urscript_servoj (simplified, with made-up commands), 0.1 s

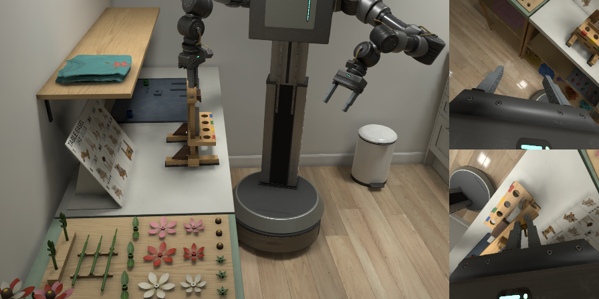R joints 114 28 -127 83 -67 24 -111, 600 -304 1129, 0 1 -100, 96 -29 0, 13. L joints 58 51 -55 120 -68 -23 -80, 536 220 1074, 46 -43 -78, -67 -74 1, 82. Torso joints 869. Base. Camera 2046 124 1734, -84 -18 -51, -21 98 1
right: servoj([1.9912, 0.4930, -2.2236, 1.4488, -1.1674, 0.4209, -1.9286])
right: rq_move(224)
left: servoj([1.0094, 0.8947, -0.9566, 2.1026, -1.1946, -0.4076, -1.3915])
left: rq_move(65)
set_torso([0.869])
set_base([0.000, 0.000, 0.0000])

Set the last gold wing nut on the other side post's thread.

right: servoj([1.9879, 0.4793, -2.2433, 1.4318, -1.1582, 0.4148, -1.9937])
right: rq_move(241)
left: servoj([1.0089, 0.8957, -0.9562, 2.1031, -1.1941, -0.4068, -1.3917])
set_base([0.000, 0.000, 0.0002])
